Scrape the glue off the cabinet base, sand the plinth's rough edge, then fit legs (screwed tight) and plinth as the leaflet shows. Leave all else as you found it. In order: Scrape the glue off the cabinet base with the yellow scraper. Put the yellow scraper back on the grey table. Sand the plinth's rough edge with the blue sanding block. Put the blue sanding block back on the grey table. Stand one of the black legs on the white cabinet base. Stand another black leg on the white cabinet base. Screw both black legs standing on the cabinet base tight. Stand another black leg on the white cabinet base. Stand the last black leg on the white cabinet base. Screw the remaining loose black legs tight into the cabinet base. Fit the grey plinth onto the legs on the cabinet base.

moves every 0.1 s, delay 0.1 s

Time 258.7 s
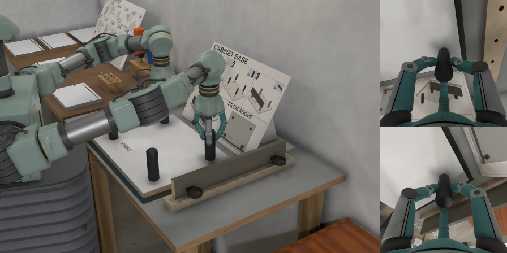C528 R510692589500600500577500436027t500480647i520511647m482511646e469636531 L471692653500600499435501576027t500522646i518489646m481490645e414652690

R499499497500572500500t500523488i473484483m525486484 L500497498500571500500
R499499497500571500500t500525487i471483481m527484482 L500498498500571499500
R499499497500571500500 L500498498500571499500
R499499497500571500500 L500498499500571499500
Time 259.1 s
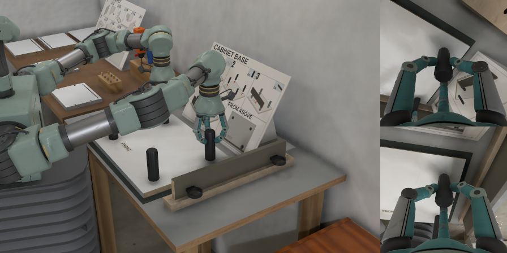C528 R510692589500600500505500400027t500480647i520511646m482511646e469637531 L471692653500600499512501599027t500522646i519489646m482490645e413648690

R499499497500571500500 L500497499501571499500
R499499497499571500500 L500497499501571499500t500481491i478515486m521513486
R498499497499571500500e500510504 L499498498500571499500t500479490i476517483m524515484
R498499497500572500500 L500498498500571499500
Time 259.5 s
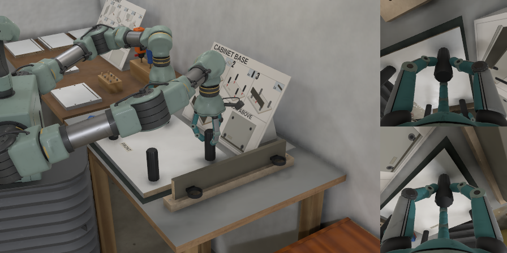C528 R510692589500600500431500428027t500479647i520511646m481510646e470638531 L471692653500600499581500559027t500521646i519489646m481489645e412643690

R498499497500572500500 L499498498500571499500
R498499497500572501500 L499497498500571499500
R497499497500571501500 L499497498500571500500
R497499497500571501500 L500498498501571500500t500482491i479516486m522513486
